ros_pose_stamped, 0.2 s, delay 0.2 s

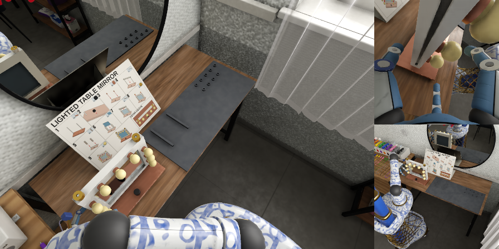R 462 201 99, 1 -81 -59, -100 -1 0, 127, tips 0 -78 147, 59 34 147, -59 34 147. Base. Camera 171 97 905, 30 -41 -86, -80 -60 0
pose: {position: {x: 0.4619, y: 0.2006, z: 0.0993}, orientation: {x: 0.633, y: -0.627, z: 0.323, w: 0.318}}
gripper: {position: 0.1266}
thumb: {thumb_x: 0.0000, thumb_y: -0.0782, thumb_z: 0.1469}
index: {index_x: 0.0589, index_y: 0.0340, index_z: 0.1469}
middle: {middle_x: -0.0586, middle_y: 0.0340, middle_z: 0.1470}
base: {forward: 0.0000, left: 0.0000, turn_left: 0.000}

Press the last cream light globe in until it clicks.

pose: {position: {x: 0.4285, y: 0.2662, z: 0.1586}, orientation: {x: 0.651, y: -0.645, z: 0.286, w: 0.280}}
gripper: {position: 0.1234}
thumb: {thumb_x: 0.0000, thumb_y: -0.0711, thumb_z: 0.1470}
index: {index_x: 0.0593, index_y: 0.0341, index_z: 0.1469}
middle: {middle_x: -0.0583, middle_y: 0.0336, middle_z: 0.1467}
